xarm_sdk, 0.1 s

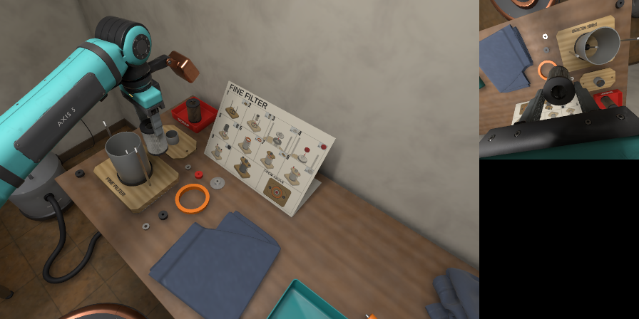R 626 41 1152, 0 -1 -100, 21 98 -1, 57. Base. Camera 281 -432 1654, 56 33 -76, 52 -85 1
arm.set_servo_cartesian([625.7, 41.4, 1151.6, -179.5, 0.2, 167.9])
arm.set_gripper_position(437)
base.move(0.0, 0.0, 0.0)

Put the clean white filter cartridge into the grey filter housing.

arm.set_servo_cartesian([620.0, 117.6, 1167.4, -180.0, 0.1, 159.9])
arm.set_gripper_position(360)
base.move(0.0, -0.1, 0.0)
